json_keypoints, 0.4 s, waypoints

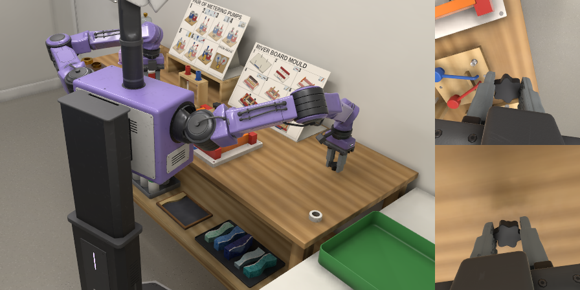R 510 -495 53, 1 0 -100, -28 -96 0, 34. L 443 276 169, -1 1 -100, -73 68 1, 34. Base. Camera -906 -912 958, 72 46 -51, 56 -83 4
{"right": {"points": [508.9, -495.4, 172.6, 517.1, -469.7, 52.7, 502.1, -521.3, 52.6]}, "left": {"points": [443.9, 274.9, 289.1, 423.5, 294.3, 169.3, 462.7, 257.6, 168.8]}, "base": [0.0, 0.0, 0.000]}

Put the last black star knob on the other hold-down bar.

{"right": {"points": [486.3, -374.5, 195.1, 480.3, -366.9, 75.1, 493.2, -382.5, 75.2]}, "left": {"points": [425.9, 200.7, 265.1, 404.8, 194.9, 145.1, 447.4, 205.9, 145.1]}}
